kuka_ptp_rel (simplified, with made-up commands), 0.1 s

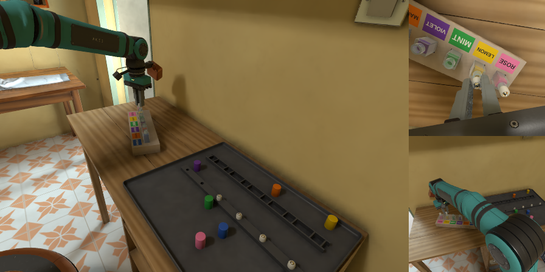R joints -20 12 94 0 74 4, 728 245 882, 0 0 -100, -28 96 0, 14. Camera 289 -605 1278, 60 61 -51, 73 -68 5

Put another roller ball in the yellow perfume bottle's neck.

PTP_REL {A1 0.01, A2 0.06, A3 0.19, A4 0.00, A5 -0.25, A6 -0.01}
GRIP(8.9)
